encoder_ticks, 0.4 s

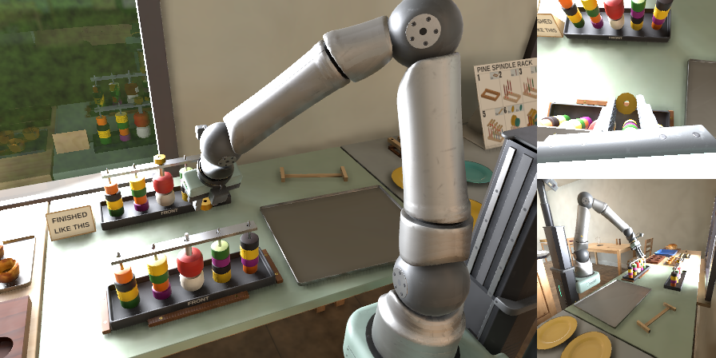R joints 101 15 60 124 -57 37 -99, 318 -388 184, 7 -50 -87, -99 -15 1, 31. Torso joints 470. Base. Camera 467 358 718, -31 -79 -53, -93 36 1
3194,2213,2733,3463,1396,2469,925,31,470,0,0,2048

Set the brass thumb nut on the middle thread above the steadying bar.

3234,2167,2836,3483,1496,2412,754,26,470,0,0,2048
